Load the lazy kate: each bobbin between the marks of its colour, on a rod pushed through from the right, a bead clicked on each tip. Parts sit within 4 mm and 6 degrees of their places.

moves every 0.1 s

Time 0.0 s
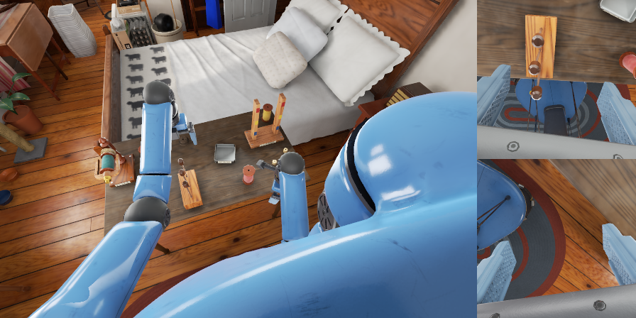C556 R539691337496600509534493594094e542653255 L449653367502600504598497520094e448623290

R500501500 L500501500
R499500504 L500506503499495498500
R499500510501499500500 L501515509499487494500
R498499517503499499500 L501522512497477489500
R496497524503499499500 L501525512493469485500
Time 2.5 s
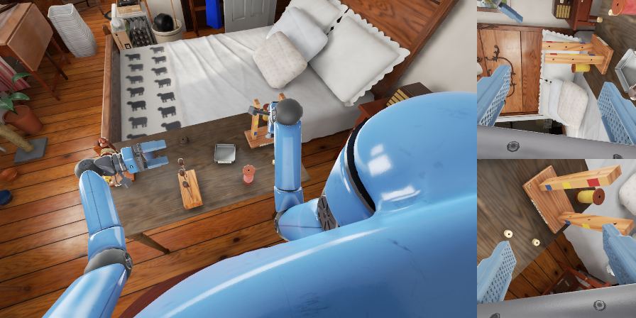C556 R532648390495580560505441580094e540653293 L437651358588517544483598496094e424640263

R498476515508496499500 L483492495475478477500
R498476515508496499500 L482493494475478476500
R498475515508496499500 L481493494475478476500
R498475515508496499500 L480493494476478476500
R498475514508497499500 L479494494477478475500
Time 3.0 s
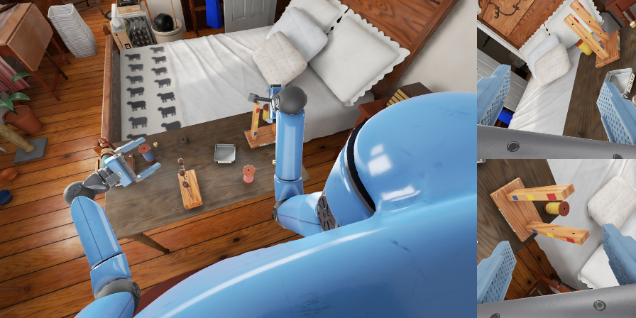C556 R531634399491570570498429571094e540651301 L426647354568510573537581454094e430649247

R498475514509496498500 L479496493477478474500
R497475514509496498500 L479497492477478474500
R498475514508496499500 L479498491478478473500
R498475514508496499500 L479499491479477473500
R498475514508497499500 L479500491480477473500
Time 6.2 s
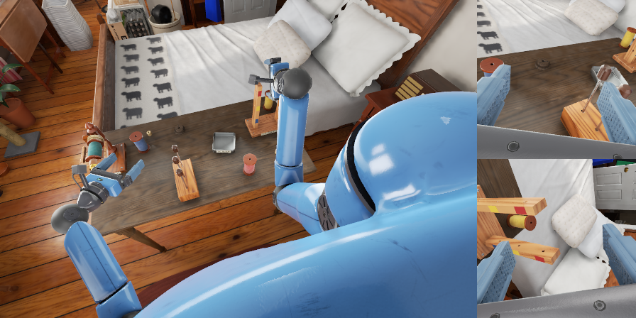C556 R529614410486553584488415552094e540646311 L409647347525526593596500474094e440653231

R500520499e500519502 L500520499e500520500
R500521500e500519501 L500521500e500520500
R500521500e500519502 L500521500e499520501
R500522500e500520502 L500522500e499520501
R500520500e500519503 L500520500e499520501
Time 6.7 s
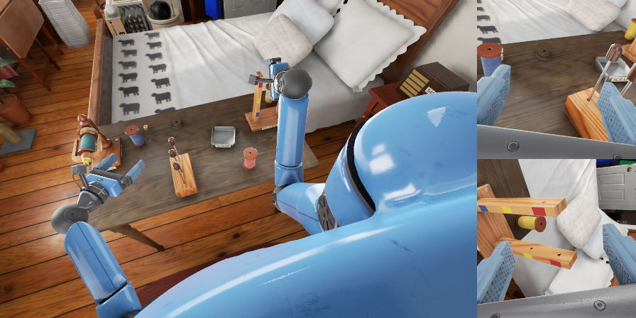C556 R529614410486553584488415552094e540646311 L409647347525526593596500474094e440653231

R500521500e500519502 L500520500e499520501
R500521500e500520501 L500521500e500520500
R501522499e500520501 L500522500e500520500
R501521499e500520502 L500522500e500520500
R500520500e500519503 L500520500e499520501
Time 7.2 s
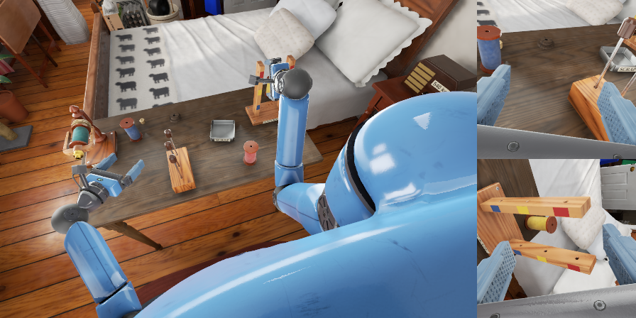C556 R529614410486553584488415552094e540646311 L409647347525526593596500474094e440653231

R500520500e500519503 L500520500e499520501
R500522500e500520501 L500522500e500520500
R500522500e500520501 L500522499e500520500
R500521500e500519502 L500521499e500520500
R500520500e500519503 L500520500e499520501
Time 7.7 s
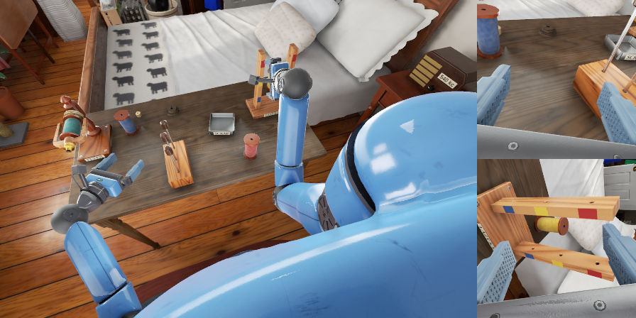C556 R529614410486553584488415552094e540646311 L409647347525526593596500474094e440653231

R500517500e500518505 L500517500e499520502
R500513500e500515507 L500513500e499518502
R500509499e500509504 L500509500e499511501
hold
hold
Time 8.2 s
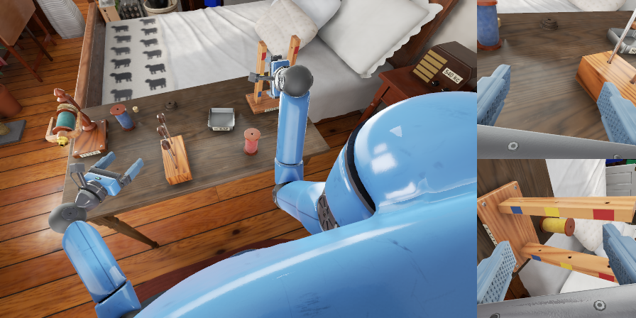C556 R529612410486553584488415552094e540646313 L409645347525526593596500474094e439654231

R493501497501494492460
R485501493503487482460
R477500489505481472460
R470500486507477465500
R467499484507474462460
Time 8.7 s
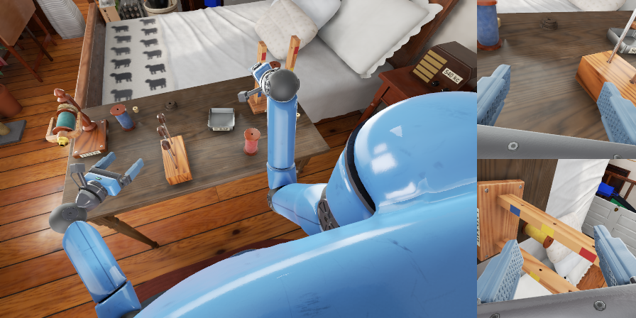C556 R517612405485553583436430532070e536647311 L409646347525526593596500474094e439654231

R468499484507474462465
R469499484508474462500
R468500483508473461500
R468500482507473461500
R469499482507474462500
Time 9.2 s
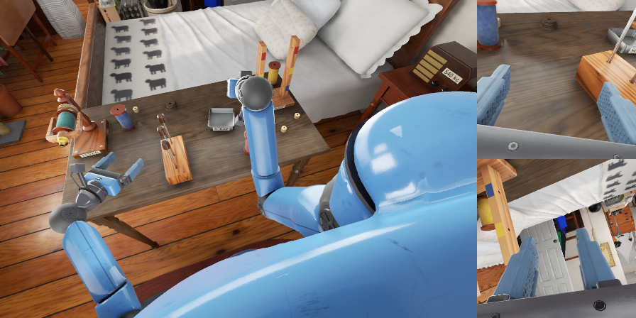C556 R500611395482554582402494483042e528647308 L409646347525526593596500474094e439654231

R470499481508473462500
R470500481509473462500
R471501480509473462500
R471501479509473462500
R471500478509473462500
